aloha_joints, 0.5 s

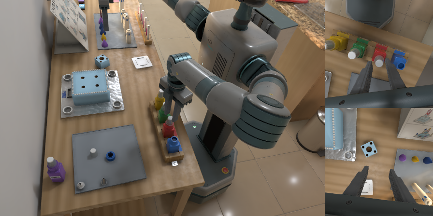R joints 124 79 -104 112 -77 105 -130, 457 -498 1068, 0 0 -100, -26 -96 0, 56. L joints 122 34 -108 136 110 -72 -72, 398 126 1012, -1 0 -100, -23 97 0, 35. Torso joints 660. Base. Camera 768 632 1767, -35 -55 -75, -89 45 9
[2.127, 0.592, -1.885, 2.371, 1.914, -1.264, -1.260, 0.27, 2.167, 1.375, -1.819, 1.962, -1.339, 1.833, -2.271, 0.44, 0.660, 0.000, 0.000, 0.000]

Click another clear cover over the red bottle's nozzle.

[2.094, 0.586, -1.905, 2.383, 1.863, -1.247, -1.236, 0.27, 2.167, 1.375, -1.820, 1.963, -1.339, 1.832, -2.271, 0.44, 0.660, 0.000, 0.000, 0.000]
